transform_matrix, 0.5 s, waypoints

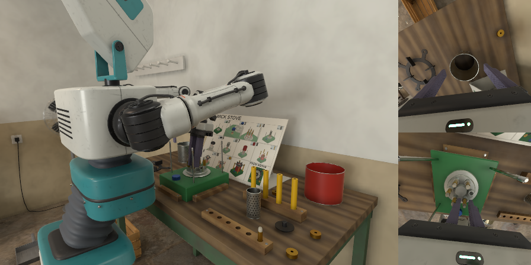R 367 12 106, -21 0 -98, 0 -100 0, 24. L 568 335 126, 0 0 -100, 97 -26 0, 118. Base. Camera -178 -694 398, 62 76 -18, 77 -64 -3
right matrix: 0.978 -0.002 -0.211 0.367 -0.002 -1.000 -0.001 0.012 -0.211 0.002 -0.978 0.106; gripper: 0.024
left matrix: 0.261 0.965 0.003 0.568 0.965 -0.261 0.002 0.335 0.003 0.003 -1.000 0.126; gripper: 0.118
base: 0.000 0.000 0.000

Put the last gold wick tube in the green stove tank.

right matrix: 0.981 -0.003 -0.193 0.360 -0.003 -1.000 0.000 -0.018 -0.193 0.001 -0.981 0.165
